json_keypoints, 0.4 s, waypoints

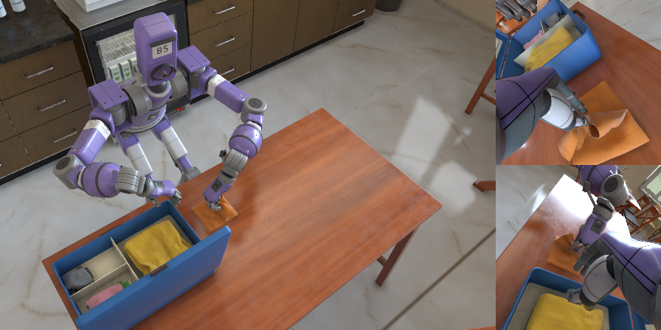R 531 -228 187, 0 0 -100, 19 98 0, 34, tips 15 22 124, 21 71 125, 4 71 125, -13 72 121. L 564 -42 61, 0 8 -100, 0 100 8, 0, tips 15 -37 125, 22 -51 126, 4 -49 126, -13 -47 122. Base. Camera 1401 -590 1486, -49 41 -77, 61 79 3
{"right": {"points": [530.9, -227.1, 307.4, 525.5, -253.9, 187.6, 535.7, -201.1, 187.3], "thumb": [15.2, 22.2, 124.2], "index": [21.0, 71.1, 125.1], "middle": [4.0, 71.0, 124.9], "ring": [-12.6, 71.8, 121.2]}, "left": {"points": [563.5, -52.1, 180.8, 564.0, -32.0, 62.1, 564.1, -51.9, 60.4], "thumb": [14.6, -36.9, 125.4], "index": [21.8, -50.7, 125.8], "middle": [4.3, -48.7, 126.3], "ring": [-12.7, -46.7, 121.6]}, "base": [0.0, 0.0, 0.000]}

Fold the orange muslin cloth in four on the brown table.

{"right": {"points": [531.0, -227.1, 307.4, 525.5, -253.9, 187.5, 535.7, -201.1, 187.4], "thumb": [15.0, 22.4, 124.2], "index": [21.0, 70.8, 125.8], "middle": [4.1, 71.1, 124.9], "ring": [-12.6, 71.9, 121.2]}, "left": {"points": [562.3, -88.0, 160.9, 561.8, -44.6, 48.6, 562.2, -63.8, 43.0], "thumb": [16.4, -53.8, 119.6], "index": [20.6, -42.8, 122.5], "middle": [3.9, -43.1, 122.9], "ring": [-12.6, -46.6, 121.6]}, "base": [0.1, -0.1, 0.000]}
